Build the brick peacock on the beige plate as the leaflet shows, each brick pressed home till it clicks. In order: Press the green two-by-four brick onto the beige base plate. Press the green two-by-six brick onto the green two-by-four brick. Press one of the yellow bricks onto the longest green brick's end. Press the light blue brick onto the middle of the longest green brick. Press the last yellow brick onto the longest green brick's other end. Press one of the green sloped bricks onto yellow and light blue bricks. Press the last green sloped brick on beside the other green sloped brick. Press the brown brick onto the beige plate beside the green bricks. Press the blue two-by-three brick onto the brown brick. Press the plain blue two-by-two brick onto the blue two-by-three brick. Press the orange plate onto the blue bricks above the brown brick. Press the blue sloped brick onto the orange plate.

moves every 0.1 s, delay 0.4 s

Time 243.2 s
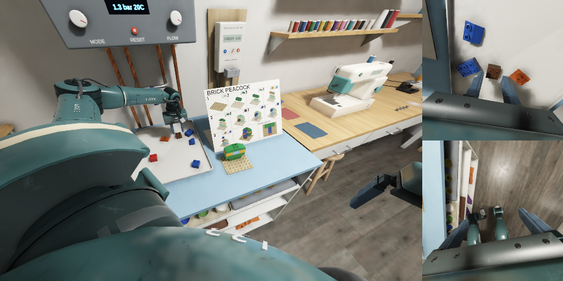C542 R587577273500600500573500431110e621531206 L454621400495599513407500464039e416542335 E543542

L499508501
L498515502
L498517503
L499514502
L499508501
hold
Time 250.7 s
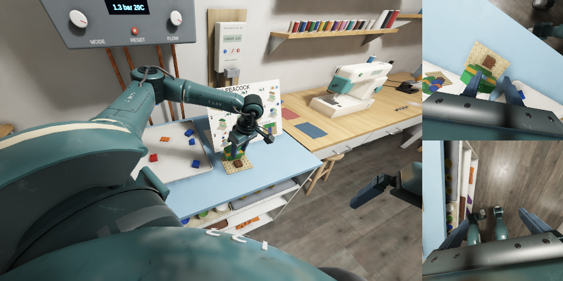C542 R587577273500600500573500431110e621530206 L526607349495600508424501435046e456539349 E543542

L488489504499468497500
L487490505499468497500
L487491505499468496500e480497495
L485493505500468496500e479497494
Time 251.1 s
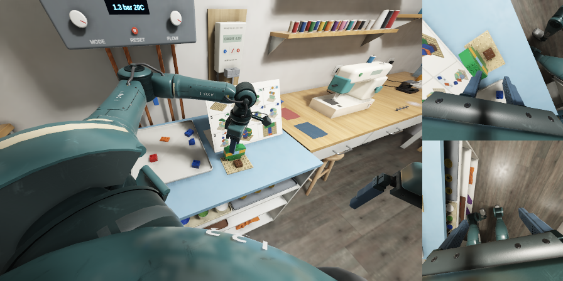C542 R587577273500600500573500431110e621530206 L522600349498600501462500407046e449538349 E543542

L485494506501468496500e478498493
L484495508501468496500
L483494509501468496500
L481495511502468497500
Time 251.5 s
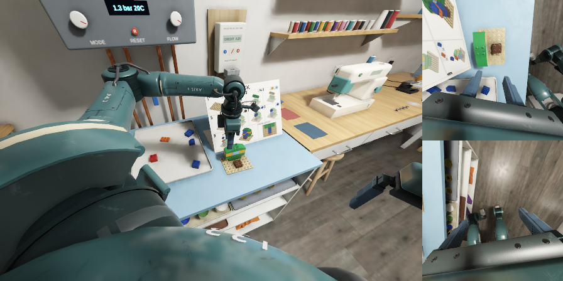C542 R587577273500600500573500431110e621531206 L516596351503600500508500400046e441538347 E543542

L478497513502468497500
L473500518503469497500
L468503523503473498500
L465507529501483499500
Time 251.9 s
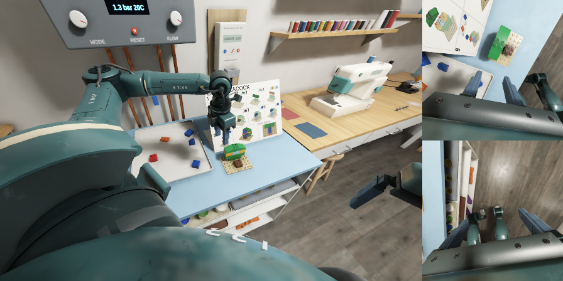C542 R587577273500600500573500431110e621530206 L509593355508600505553500415046e431537344 E543542

L463511534500494500500
L463515539
L466518540
L470521541
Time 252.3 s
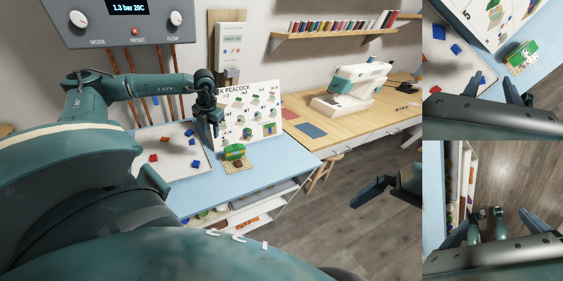C542 R587577273500600500573500431110e621530206 L497594363508599512583500444046e421539339 E543542

L472523541
L476525542
L479527543
L482527542e518502513
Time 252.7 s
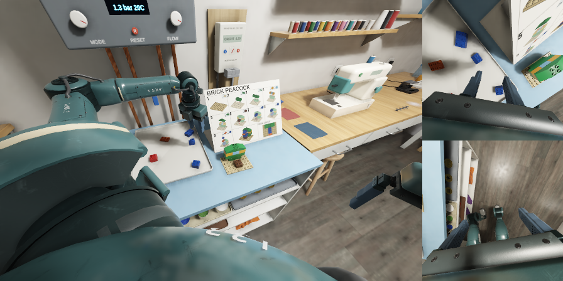C542 R587577273500600500573500431110e621530206 L482601379508599511584500446046e414541334 E543542

L486526537e521503514
L492522527e518502511
L497520516e514505507
L501512507
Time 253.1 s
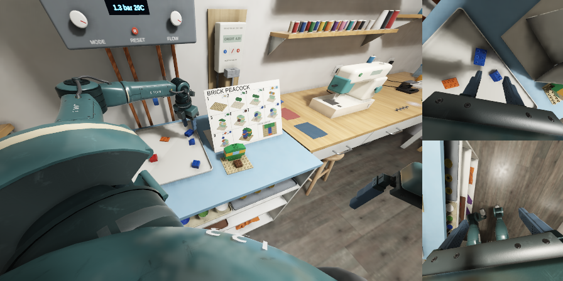C542 R587577273500600500573500431110e621530206 L472612397507599511584500446046e417542336 E543542

L501506502
hold
hold
L502510501
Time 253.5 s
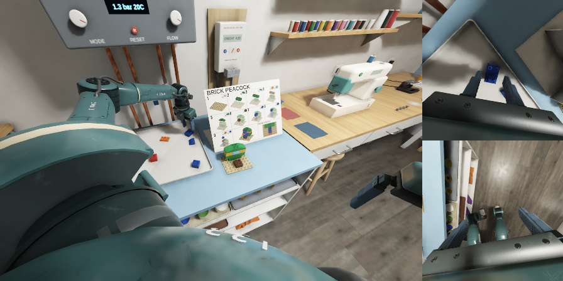C542 R587577273500600500573500431110e621530206 L468620407507599511584500445046e425543341 E543542

L503520503
L503522503
L501515503500499500460
L500507501500499500460
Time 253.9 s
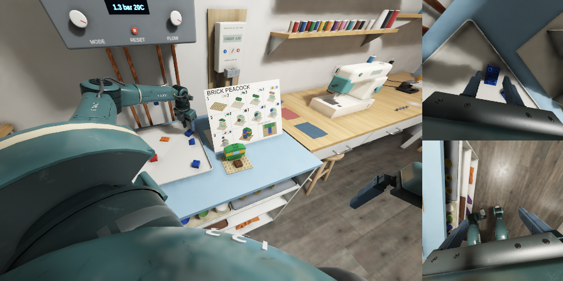C542 R587577273500600500573500431110e621530206 L469621408507599512584500445046e426544341 E543542

L500502500501500500460
hold
L500499500
L499489499
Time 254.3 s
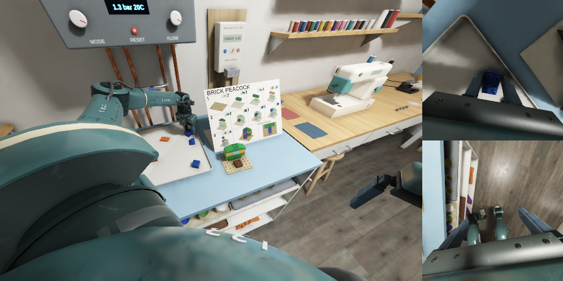C542 R587577273500600500573500431110e621530206 L469629409507599511584500446037e429547343 E543542

L498476497
L499463493
L500458486
L506461474
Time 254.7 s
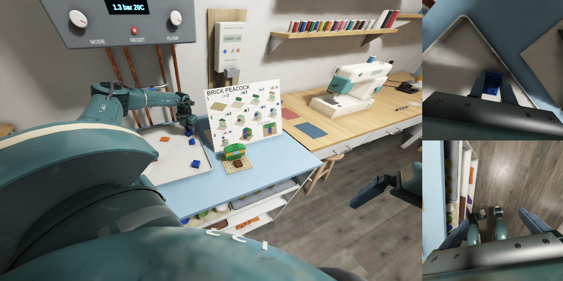C542 R587577273500600500573500431110e621530206 L469629409507599512584501446031e429547343 E543542

L513468463499500500500
L518473458
L521475457
L524477458
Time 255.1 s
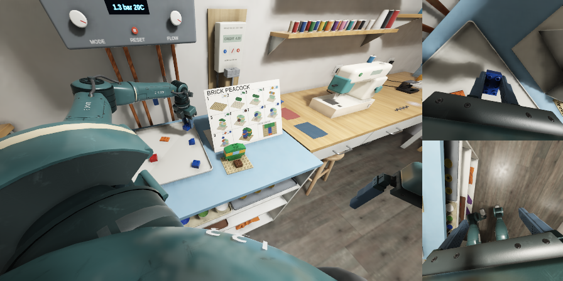C542 R587577273500600500573500431110e621530206 L469613404507599513584501446031e423543339 E543542

L527477458
L529480460
L532482460
Re500501500 L535485462e514493510
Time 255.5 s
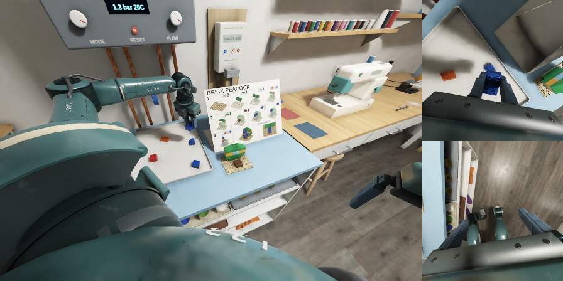C542 R587577273500600500573500431110e621530206 L477602387507599513584501446031e415541334 E543542

L537487464499502500500e520491513
L536491468499511500500
L534496472499521500500
L529499479500528500500
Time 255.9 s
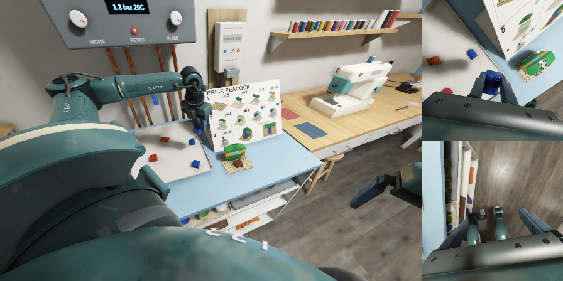C542 R587577273500600500573500431110e621530206 L490593370507599512584500446031e415540335 E543542

L524501484500531500500
L521502488500532499500
L519503490500532499500
L517504492500531500500
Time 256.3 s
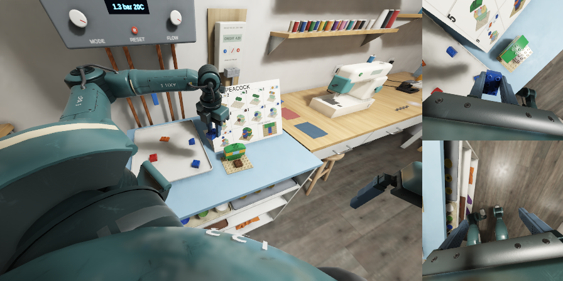C542 R587576273500600500573500431110e621530206 L504590357509599510571500430031e424537340 E543542

L515505492500531500500e513498505
L514506493500532500500e513499505
L514507495500532500500e513501505
L513508495500531500500e515502505
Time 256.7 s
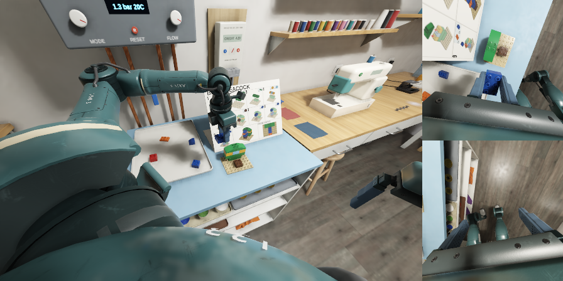C542 R587576273500600500573500431110e621530206 L513591352513599505532500405031e430537343 E543542

L512509496500531500500e513500504
L512509496500532499500
L512511497500532500500
L511512498500531500500
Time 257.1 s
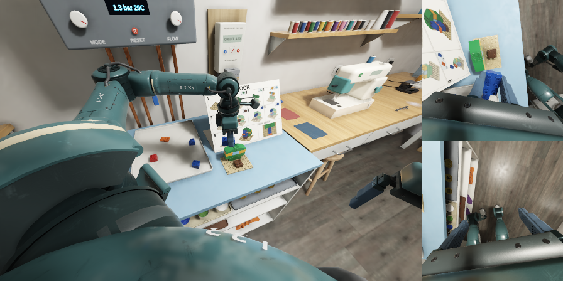C542 R587577273500600500573500431110e621530206 L519594349513599498486500401031e436537345 E543542

L510514499500531500500
L510516499501532500500
L510519500501532500500
L509526502500530500500
